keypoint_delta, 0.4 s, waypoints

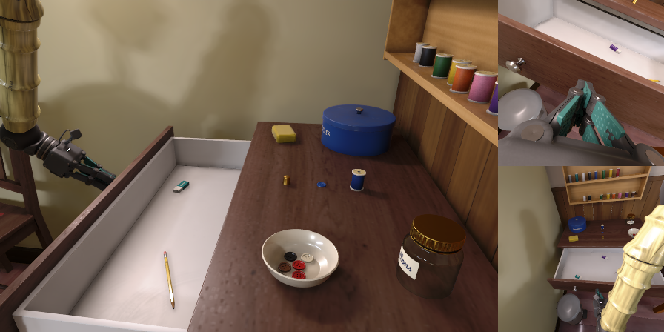R -389 457 822, 79 61 4, 5 1 -100, 0. Camera 1260, 0 45 89, 100 0 0

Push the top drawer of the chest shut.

R513499498500500501500500501
